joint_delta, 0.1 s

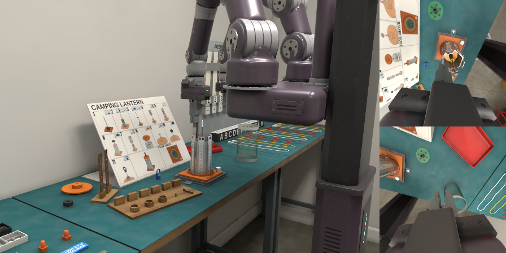R joints 18 22 31 103 0 25 -48, 389 -297 217, -1 1 -100, 50 -87 -1, 14. L joints -37 29 29 93 -1 29 -52, 376 -46 209, 0 0 -100, -100 -1 0, 0. Torso joints 816. Base. Camera -304 978 407, 56 -81 -18, -82 -57 2

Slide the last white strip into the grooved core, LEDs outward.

R500500500501500500500500 L502549521477501449502500 B500500500
